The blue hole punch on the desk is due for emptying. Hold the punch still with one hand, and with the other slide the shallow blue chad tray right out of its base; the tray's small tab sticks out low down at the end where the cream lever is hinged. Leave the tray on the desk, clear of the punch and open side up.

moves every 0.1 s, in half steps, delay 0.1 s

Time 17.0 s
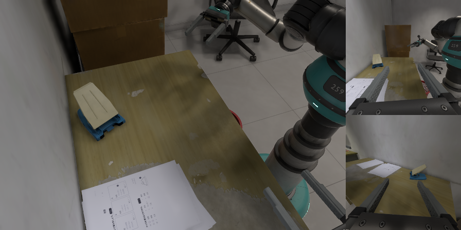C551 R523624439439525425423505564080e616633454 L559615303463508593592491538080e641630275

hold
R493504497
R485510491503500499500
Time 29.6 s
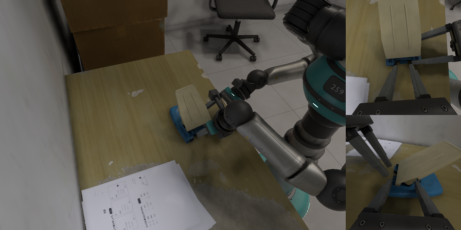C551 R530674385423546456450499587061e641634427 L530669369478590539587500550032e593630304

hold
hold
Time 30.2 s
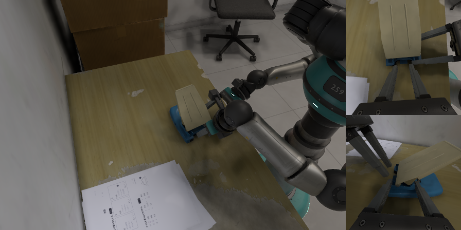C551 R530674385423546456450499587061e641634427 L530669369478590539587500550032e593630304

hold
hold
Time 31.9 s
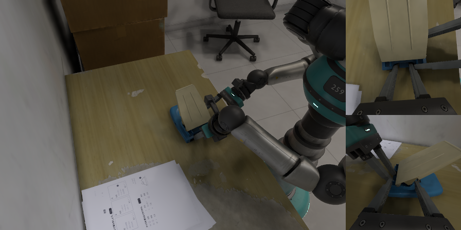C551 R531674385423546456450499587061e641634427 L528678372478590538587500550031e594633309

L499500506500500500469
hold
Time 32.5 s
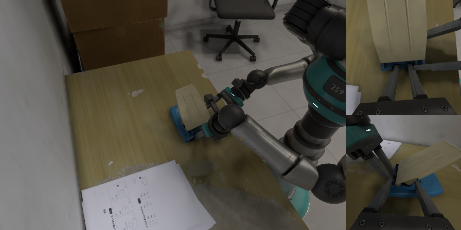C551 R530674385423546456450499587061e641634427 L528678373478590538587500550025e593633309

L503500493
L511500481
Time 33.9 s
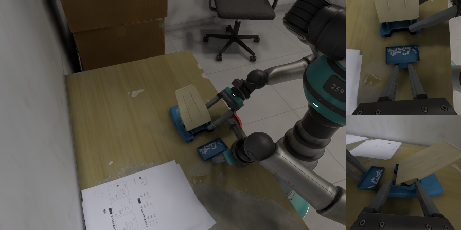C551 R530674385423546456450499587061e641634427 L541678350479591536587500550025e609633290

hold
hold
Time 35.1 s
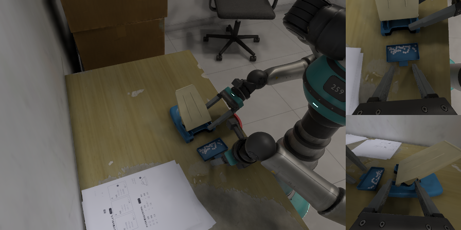C551 R530674385423546456450499587061e641634427 L542676348480591536587500550053e609633289

R489478508 L518414466
R478474518499498502500 L521410464e503458461
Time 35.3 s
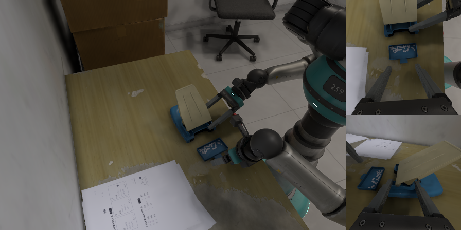C551 R531673385424548456450500587061e641634427 L544666344480591536587500550076e610628284

R459476536500494504500 L521414465
R441484550500492504500 L517424468
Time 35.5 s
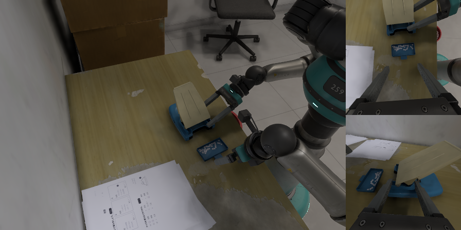C551 R529671387424548455450501586061e640635429 L546659341479591536587500550079e610626282

R425490556501492507500 L512448479
R416494552502492505500 L505472489
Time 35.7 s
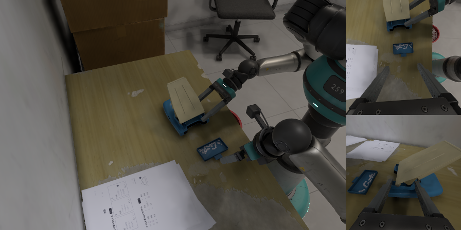C551 R520670394426548452446501584061e628637442 L548649337479591536587500550079e610620278

R409496544502492505500 L502490496
R404494535500492504500 L501498498
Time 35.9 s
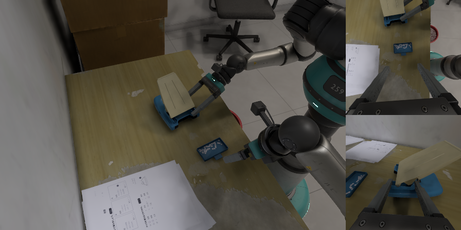C551 R511669399428547450443500582061e617637449 L549646337479591536587500550079e610620278

R403494523500492504500
R402494512503492504500
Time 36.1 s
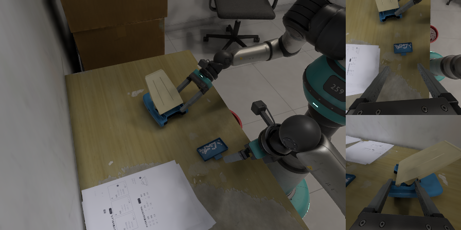C551 R503669402429547448441501581061e611637452 L549646337480591536587500550079e610620278

R402496501503492504500
R402496492500492504500
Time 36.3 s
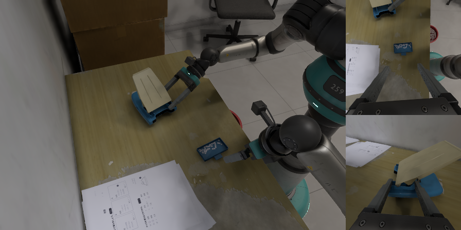C551 R492669403431547446438500579061e599637455 L549646336480591536587500550079e610620278

R402498483500492504500
R404498475500492504500
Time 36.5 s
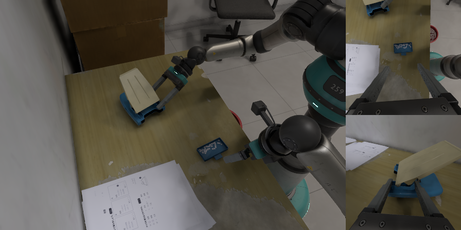C551 R481669403432547443436500577061e587637455 L549646336480591536587500550079e610620278

R404498469501492503500
R407498463501492503500
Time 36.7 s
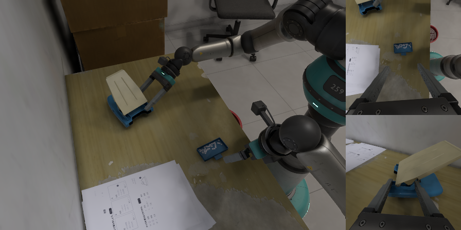C551 R470669400434547441433500575061e575637453 L549647337480591536587500550079e610620278

R415500460500494504500
R428508460500494504500
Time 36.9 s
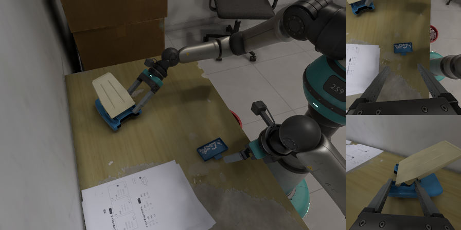C551 R460669397436547439431501573061e564636448 L549647337480591536587500550079e610620278

R451512468
R473514478500498504500
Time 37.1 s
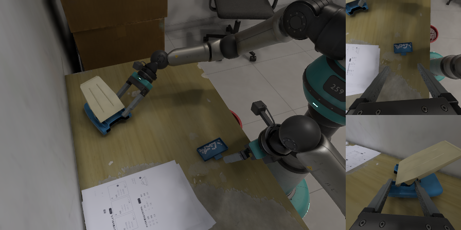C551 R452670393437547438430500571061e556635442 L549647337480591536587500550079e610620278

R493514488
R499512493
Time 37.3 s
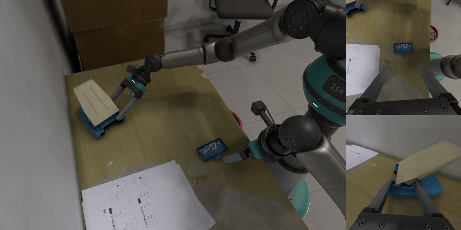C551 R448672392437547438429500571061e552635438 L549647337480591536587500550079e610620278

R502506496
hold
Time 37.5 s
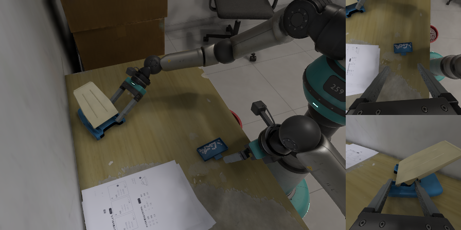C551 R448673391437547438429500571061e552636437 L549647336480591536587500550079e610620278

R503500499
hold
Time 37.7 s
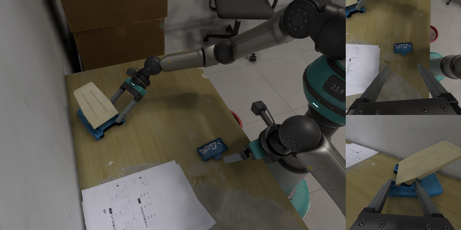C551 R448673391437547438429499571061e552636437 L549647336480591536587500550079e610620278

R501502498499498497515
hold
hold
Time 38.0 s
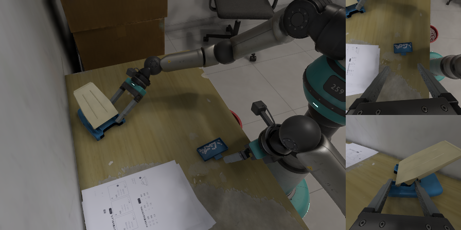C551 R448673391438547437429500570068e551636437 L549646337480591536587500550079e610620278

hold
R504502502
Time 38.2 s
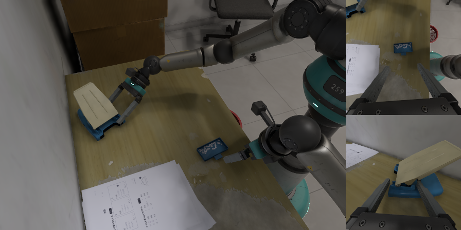C551 R448673391438547437429500570076e551636436 L549647337480591536587500550079e610620278

R509496509
R518490519500500500503
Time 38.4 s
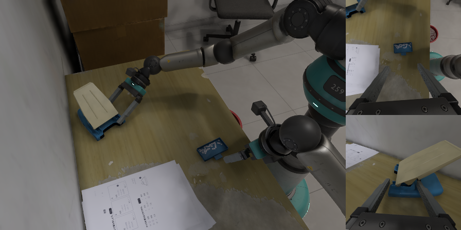C551 R448673391438547437429500570076e552636438 L549647336480591536587500550079e610620278

R532476535
R545464550
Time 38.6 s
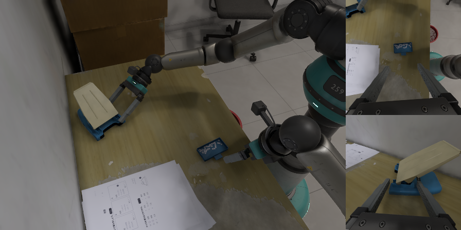C551 R450672393438547437429500570078e553636439 L549647337480591536587500550079e610620278

R551462552
R545466545e547490546
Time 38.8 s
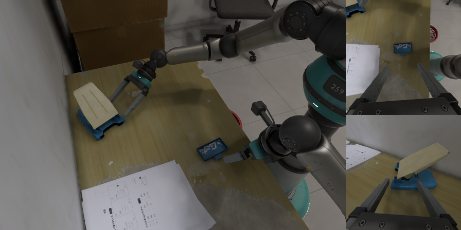C551 R455669398438547437429500570079e558634446 L549647337480591536587500550079e610620278

R529476531500500500500
R516488518
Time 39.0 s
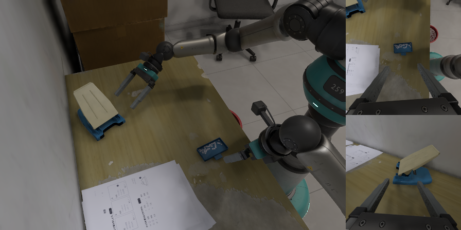C551 R461664403438547437429500570079e565633452 L549647336480591536587500550079e610620278

R506496507
hold
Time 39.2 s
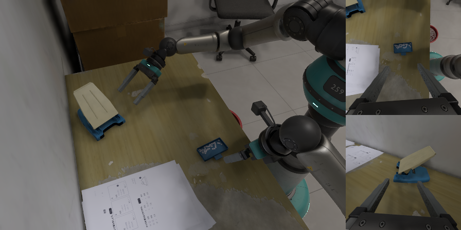C551 R462663405438547437429500570079e566633453 L549647336480591536587500550079e610620278

hold
hold
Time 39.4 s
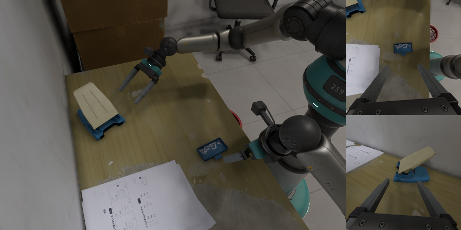C551 R462663405438547437429500570079e566633453 L549646336480591536587500550079e610620278

R500500500
hold
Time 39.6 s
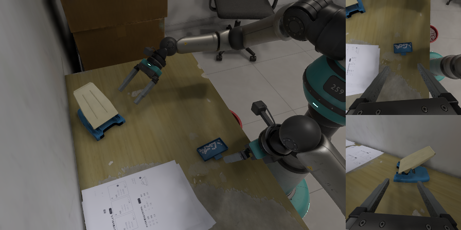C551 R462663405438547437429500570079e566633453 L549646337480591536587500550079e610620278

hold
hold
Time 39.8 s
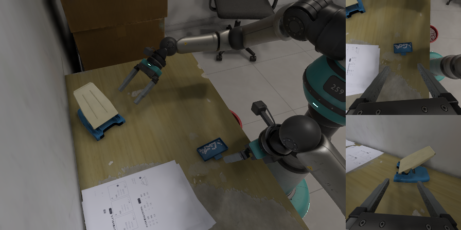C551 R462663405438547437429500570079e566633453 L549646337480591536587500550079e610620278

hold
hold
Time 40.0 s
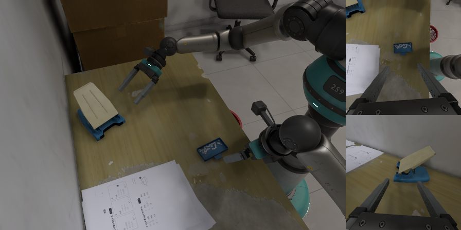C551 R462663405438547437429500570079e566633453 L549646337480591536587500550079e610620278

done
